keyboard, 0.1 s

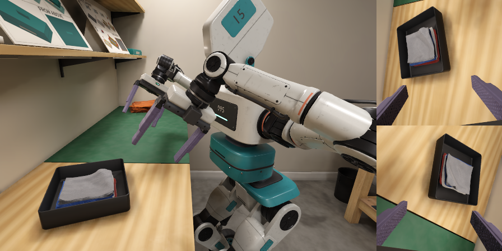R -190 230 811, -36 81 -46, -79 -53 -31, 120. L -75 229 509, -57 81 10, 80 52 30, 120. Base. Camera 443, 1 31 95, 100 -2 0

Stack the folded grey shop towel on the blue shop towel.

R> d2 r2 w3 L> d3 r2 s1
